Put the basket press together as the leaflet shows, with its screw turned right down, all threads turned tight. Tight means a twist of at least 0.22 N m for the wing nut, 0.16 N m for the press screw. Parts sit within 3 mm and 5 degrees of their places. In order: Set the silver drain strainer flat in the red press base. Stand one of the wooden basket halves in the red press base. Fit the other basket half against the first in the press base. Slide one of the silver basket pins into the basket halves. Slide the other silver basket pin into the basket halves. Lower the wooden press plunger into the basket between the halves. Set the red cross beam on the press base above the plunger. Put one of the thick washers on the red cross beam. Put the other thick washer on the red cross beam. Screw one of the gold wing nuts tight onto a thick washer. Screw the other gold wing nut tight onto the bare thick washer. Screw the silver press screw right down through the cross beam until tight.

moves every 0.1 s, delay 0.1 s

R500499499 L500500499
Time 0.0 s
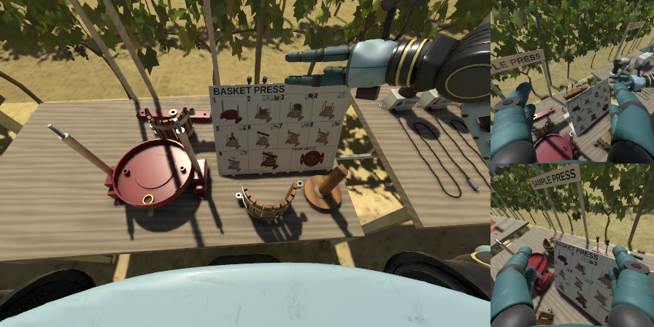C559 R536557337435539565576523561112t519434631i519566631m481566631r481434631e621580262 L456505316550538577584497447112t519566631i519434631m481434631r481566631e386548270

R500499500501500500500
R501497504505500498500
R503493510511500496500
R505488519519501492500e501496502 L500499498
R506482526528501488500e501494503
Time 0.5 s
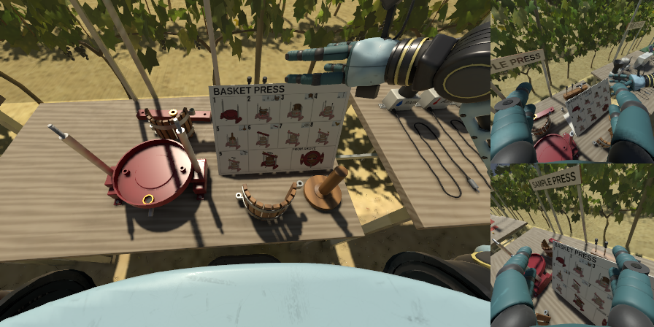C559 R537556339436537567576519562112t519434631i519566631m481566631r481434631e621580262 L456505316550538577584497447112t519566631i519434631m481434631r481566631e386548270

R507476531537501482500e503491503
R507464533547501476500e503489505
R505447530558502470500e501487509
R501430522568502463500e501483512
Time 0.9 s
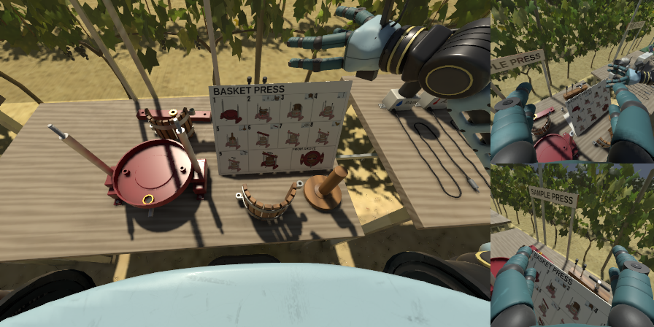C559 R539548350442519579576479561112t519434631i519566631m481566631r481434631e621577264 L456505316550538577584497447112t519566631i519434631m481434631r481566631e386547270

R495421509576503455500e500480513
R487421494582505447500e500477513
R478430480588507440500e501475511
R469447468592508433500
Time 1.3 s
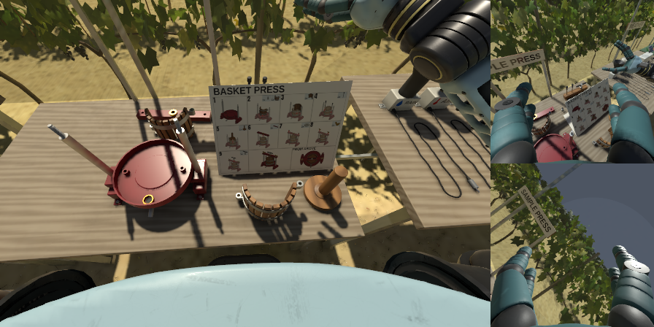C559 R539526356444483581554418520112t519434631i519566631m481566631r481434631e622570268 L456505316550538577585497447112t519566631i519434631m481434631r481566631e386547270

R463470462594509427500
R462495462595509423500
R470519470594508419500
R486542485590506416500e502466498 Le500501500
